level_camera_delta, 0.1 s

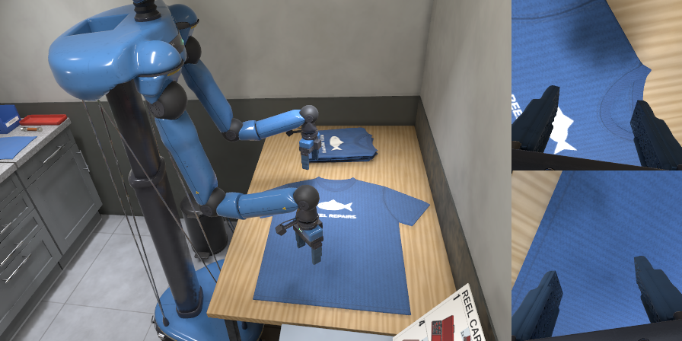R 66 948 887, 0 100 1, -48 -1 88, 74. L 129 947 1397, 0 100 0, 57 0 82, 73. Base. Camera 1096, -6 57 82, 99 11 0

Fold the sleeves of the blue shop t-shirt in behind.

R489510492500486500496 L496511506500518499497
